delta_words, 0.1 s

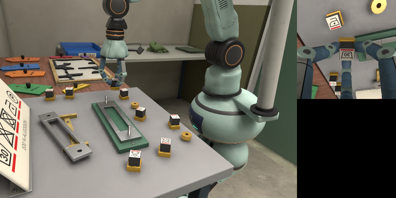R -104 243 703, 0 100 0, -26 0 -96, 20, tips 0 -19 146, 18 11 146, -12 7 145. Base. Camera 323, 3 39 92, 100 -8 0

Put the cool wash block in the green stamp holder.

R right 14 up 8 near 52 ccw 3 close 15t500524486i471482479m527485479 B500500500
